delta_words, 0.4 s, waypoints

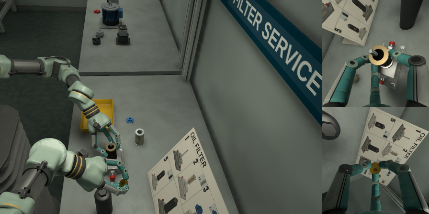R -48 692 394, 72 67 14, 68 -73 0, 20, tips 0 -18 145, 16 8 145, -15 9 145. L -107 823 622, 56 67 -48, -65 0 -76, 29, tips 0 43 147, 10 -7 146, -9 -7 146. Base. Camera 931, 7 68 73, 100 -10 0

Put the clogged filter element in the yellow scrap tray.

R right 0 tipaway 0 close 15t499513493i484491491m518490490 L up 32 close 15t500492498i498505498m502506498
